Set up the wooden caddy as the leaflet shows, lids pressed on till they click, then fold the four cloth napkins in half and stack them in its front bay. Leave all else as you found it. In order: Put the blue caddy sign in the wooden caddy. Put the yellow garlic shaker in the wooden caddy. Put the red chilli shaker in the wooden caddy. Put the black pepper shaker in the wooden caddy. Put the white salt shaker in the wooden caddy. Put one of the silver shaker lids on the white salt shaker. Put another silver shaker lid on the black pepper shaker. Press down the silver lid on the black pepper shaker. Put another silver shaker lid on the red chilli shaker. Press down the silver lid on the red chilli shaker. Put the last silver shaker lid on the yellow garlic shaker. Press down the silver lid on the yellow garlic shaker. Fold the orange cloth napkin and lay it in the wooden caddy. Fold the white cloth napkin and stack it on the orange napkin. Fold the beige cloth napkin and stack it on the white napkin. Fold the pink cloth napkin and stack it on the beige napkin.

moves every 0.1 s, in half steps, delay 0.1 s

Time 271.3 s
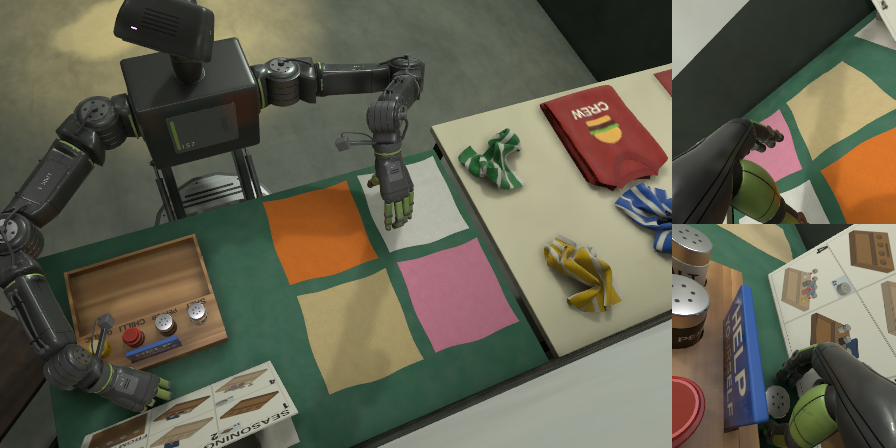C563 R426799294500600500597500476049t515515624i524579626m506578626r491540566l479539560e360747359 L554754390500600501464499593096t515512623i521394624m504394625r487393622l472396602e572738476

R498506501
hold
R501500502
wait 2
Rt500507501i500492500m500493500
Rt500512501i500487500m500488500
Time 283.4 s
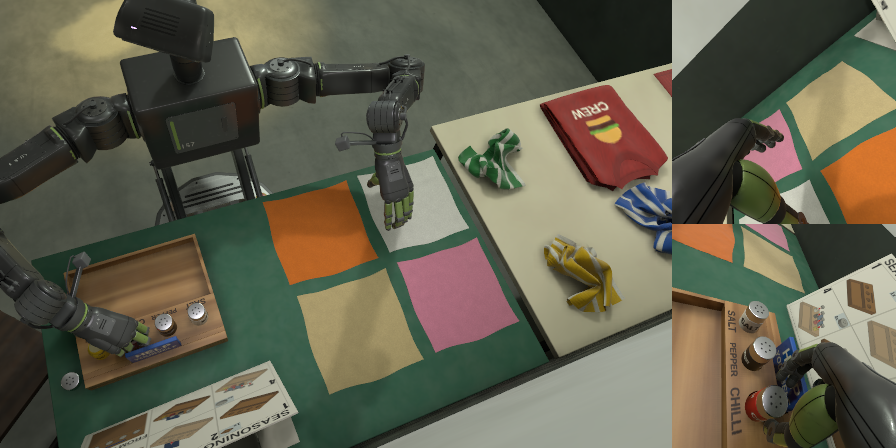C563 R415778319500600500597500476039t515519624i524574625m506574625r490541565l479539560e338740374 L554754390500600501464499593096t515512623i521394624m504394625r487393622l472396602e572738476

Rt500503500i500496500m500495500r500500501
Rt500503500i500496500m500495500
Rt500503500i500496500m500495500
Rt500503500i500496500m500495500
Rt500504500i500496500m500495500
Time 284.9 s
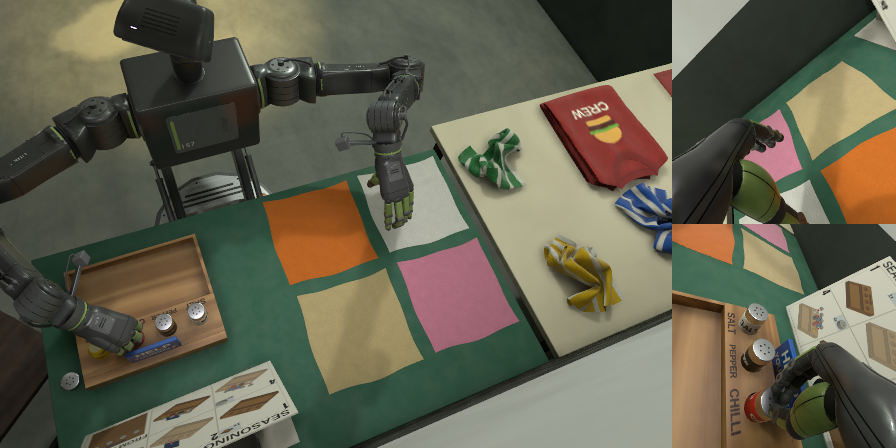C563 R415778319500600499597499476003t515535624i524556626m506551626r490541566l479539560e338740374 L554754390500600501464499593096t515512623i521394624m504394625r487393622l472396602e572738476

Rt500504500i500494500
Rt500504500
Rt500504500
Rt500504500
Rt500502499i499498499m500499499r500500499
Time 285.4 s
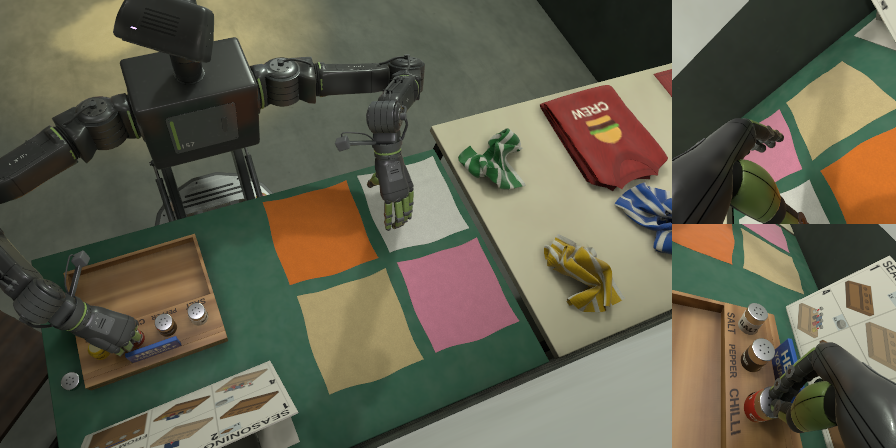C563 R415778319500600500597500476000t515540625i524551626m506550626r490541566l479539560e338740374 L554754390500600501464499593096t515512623i521394624m504394625r487393622l472396602e572738476

R499502503t501515494i497492497m499493496r500500498l500501498
R499506503t503528486i496486493m498487492r500500497l500500497
R498512501t505533482i495483491m498484490r500500497l501500497
R498518501r500500497l501500497
R496522502t504530483i494487493m497486491r500500497
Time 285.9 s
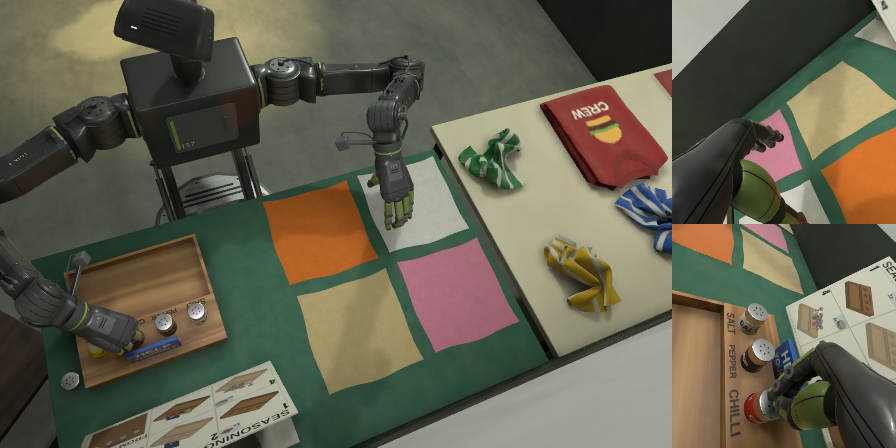C563 R415778319501600499597499476000t515545623i524547624m506547624r491540562l479539556e338741374 L554754390500600500464500593096t515512623i521394624m504394625r487393622l472396602e572738476

R496526500r500500497l500500498
R495530498i495485493r499500497l500500498
R494534497i496485492l500500498
R492536498r500501497l500501498
R491538500i495487493
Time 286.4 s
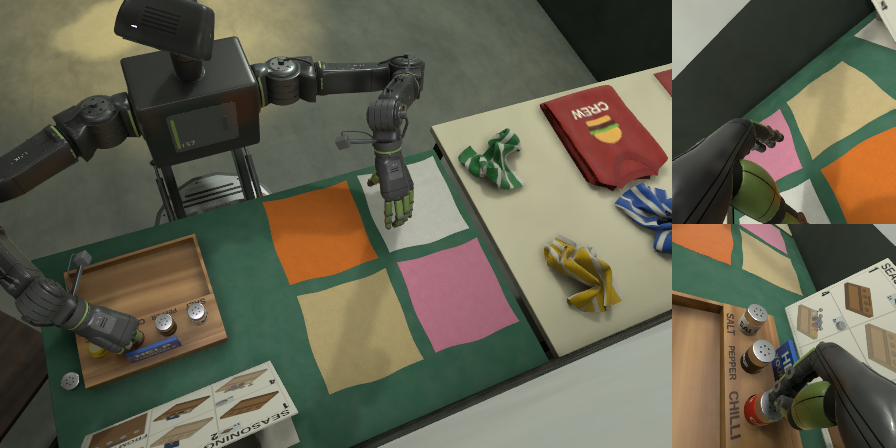C563 R416779319502600498597498476000t515546622i524545623m506547624r490541558l479540552e337741374 L554754391500600500464500593096t515512623i521394624m504394625r487393622l472396602e572738476

R492538502r500501498l500501499
Ri495489494r499501499l500501499
hold
Rr500501499l500501499
Ri496488494r500502499
R490534499
R492524498
R492512498i497487493
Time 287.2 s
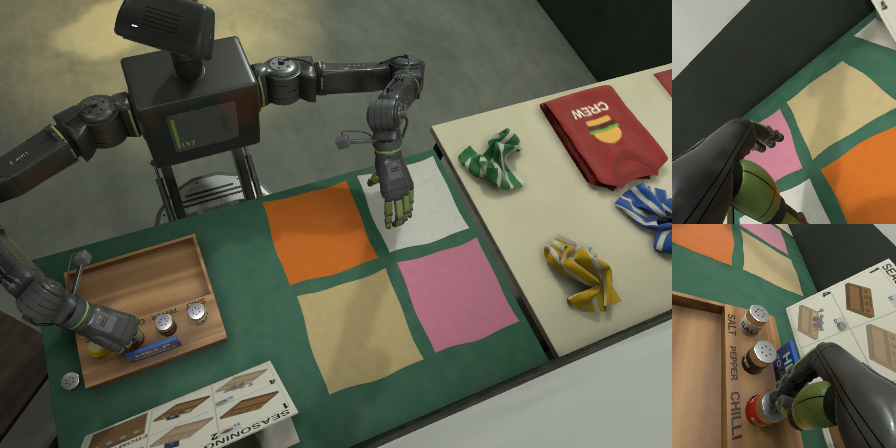C563 R416779320501600499597499476000t514547622i522547624m506547624r490543556l478542551e337741374 L554754391500600500464500593096t515512623i521394624m504394625r487393622l472396602e572738476

R494500497t505528484
R495488498i496485492
R497476499i496484492
R500474500
R501486502i495486493
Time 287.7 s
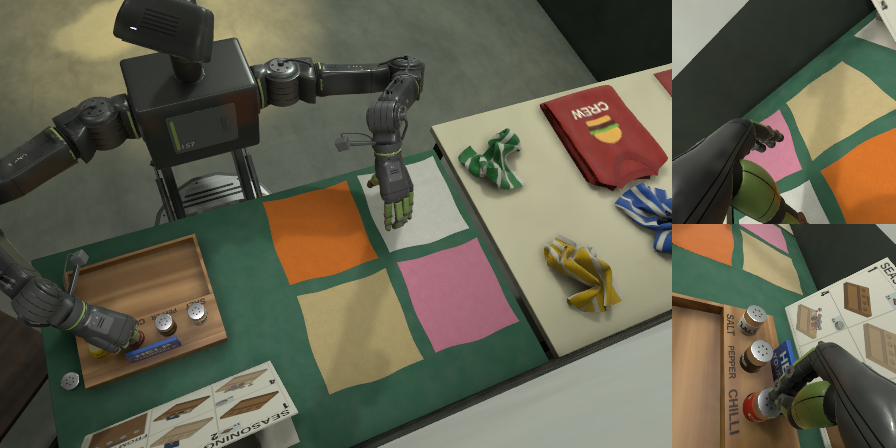C563 R415775319500600500597500476000t515547622i524547624m506547624r490543556l478542551e338740373 L554754390500600501464499593096t515512623i521394624m504394625r487393622l472396602e572738476

R499494503
Rt504521489i496489495m499489494r500501498l500501499
R498498501t502513494i498493497m499494497l500501498
R496496500500502500500t501509495i499496498m499497498r500500499l500500499
R489494497500508500500t500493499i502508501m499510501r500498504l501498502
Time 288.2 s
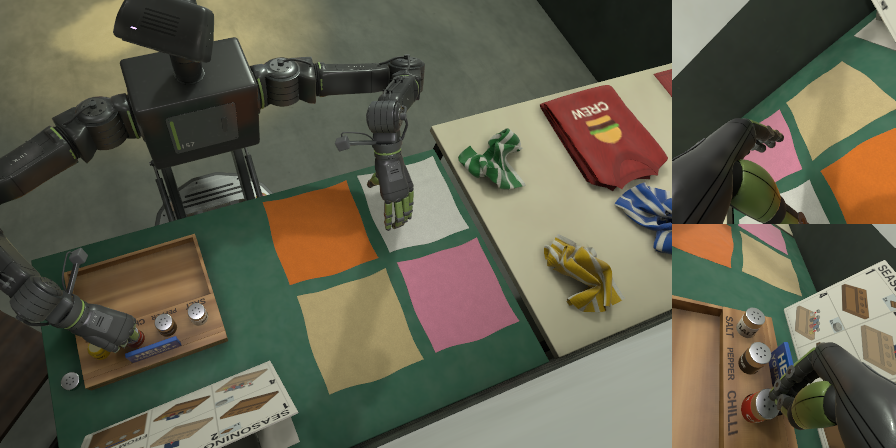C563 R414775319500600500597500475000t515547622i524549625m505548624r490544554l478543549e338740373 L554754390500600501464499593096t515512623i521394624m504394625r487393622l472396602e572738476

R479490491500516500500t499474502i503524503m499524503r500497508l501498505
R468488488500522500500t499468503i502529502m500527503l501498507
R462488485500528500500t499474502i500521500m501521501
R458490482500530500500m501511499r500500502
R457492480500532500500t500496500i499503499m501504499r500500502l500500502
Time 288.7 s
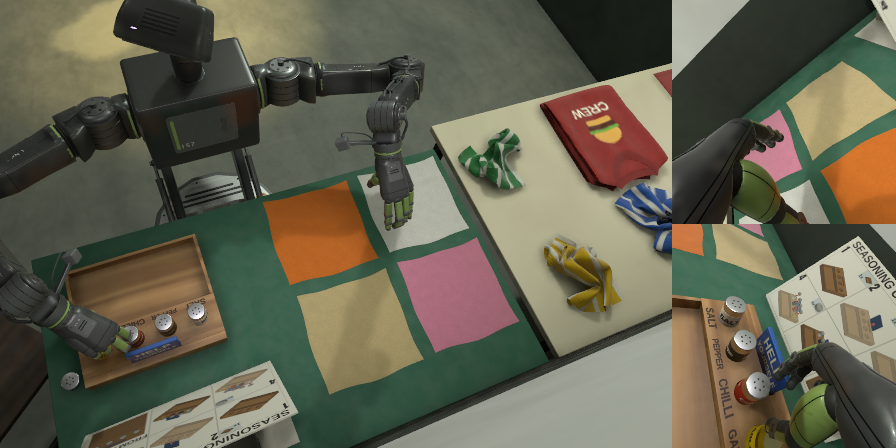C563 R406772315500600500589500455048t514515624i526578627m505578626r490541562l479540557e334740377 L554754390500600501464499593096t515512623i521394624m504394625r487393622l472396602e572738476

R456494479498532501500t501499500i499501499r500500502
R456496474498532501500m501500500r500500502l500500502
R454500471500532500500i499500500r500500502
R452504467500532500500t501501501i499499500m501499500
R448510465498532501500r500499501l501499501e493498508
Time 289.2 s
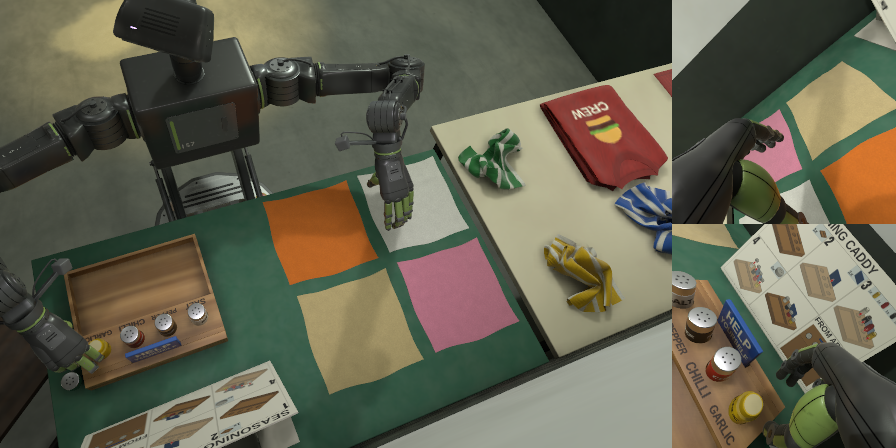C563 R392773306500600500569500427049t515514624i524579626m506579626r490541566l478540559e331740381 L554754390500600501464499593096t515512623i521394624m504394625r487393622l472396602e572738476

R450516464498530501500e495494507
R455518468500530500500e498500501
R463524475500530500500
R477530483498524501500
R486540492498516501500
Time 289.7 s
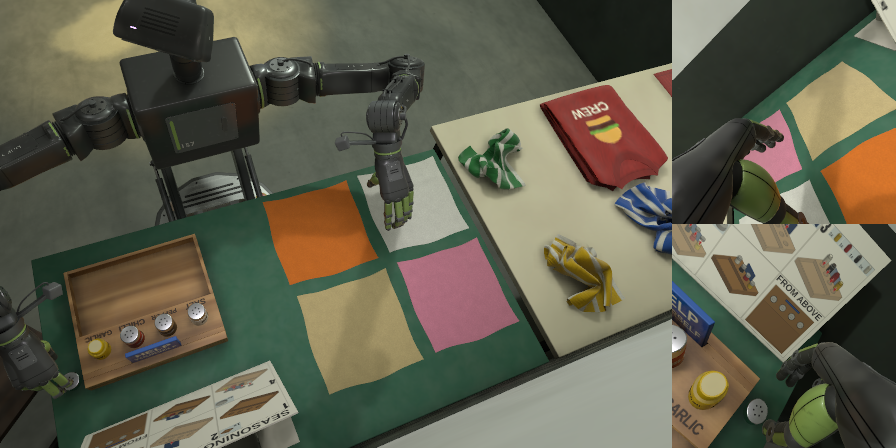C563 R383779298500600500549500413048t515515625i524578626m506578626r490540566l479539560e330741382 L554754390500600501464499593096t515512623i521394624m504394625r487393622l472396602e572738476

R494548497498510501500
R496550500500506500500
R498542501500504500500
R500528500
R501512502
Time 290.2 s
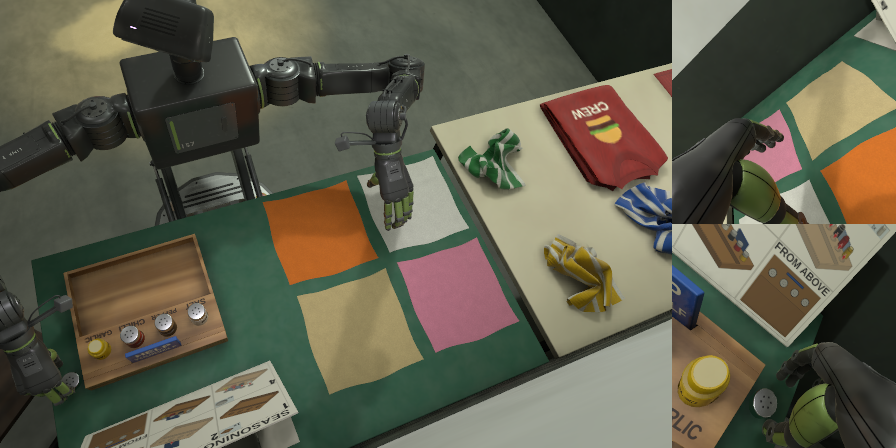C563 R382791298500600500544500410048t515515625i524578626m506578626r490540566l479539560e329743382 L554754390500600501464499593096t515512623i521394624m504394625r487393622l472396602e572738476

hold
hold
R500500500
R500504500
R502506499
R502508499
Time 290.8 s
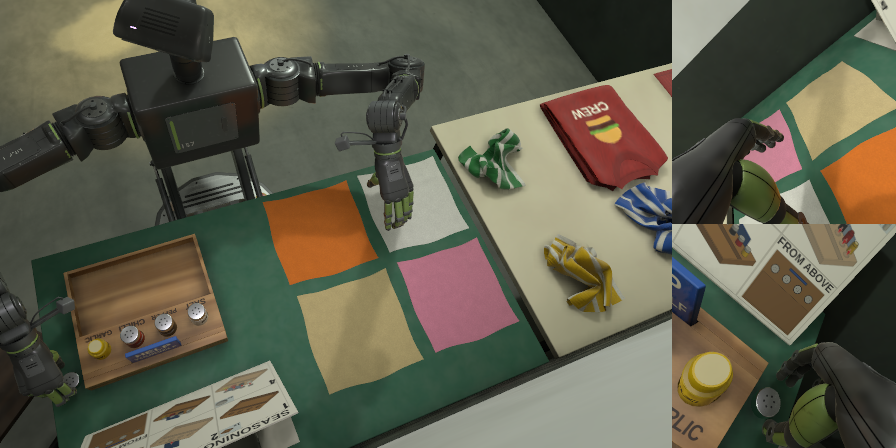C563 R382792297500600500544500410048t515515625i524578626m506578626r490540566l479539560e329744382 L554754390500600501464499593096t515512623i521394624m504394625r487393622l472396602e572738476

R500510500
R501510502
R501508502
R501508502
R500508500
